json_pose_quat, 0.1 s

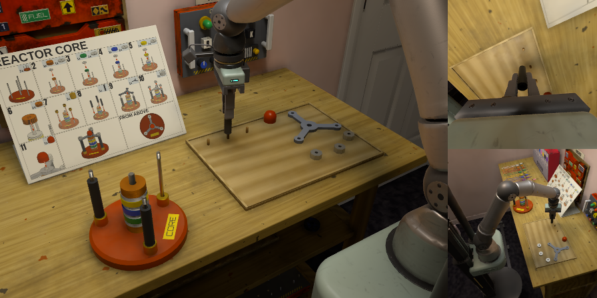R 545 123 963, 0 0 -100, 95 -32 0, 17. Base. Camera -211 582 1479, 70 -42 -58, -51 -86 1
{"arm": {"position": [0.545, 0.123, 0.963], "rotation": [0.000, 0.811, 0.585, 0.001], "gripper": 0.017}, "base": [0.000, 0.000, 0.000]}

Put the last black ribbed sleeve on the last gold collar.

{"arm": {"position": [0.526, 0.155, 0.994], "rotation": [0.000, 0.811, 0.584, 0.000], "gripper": 0.000}}
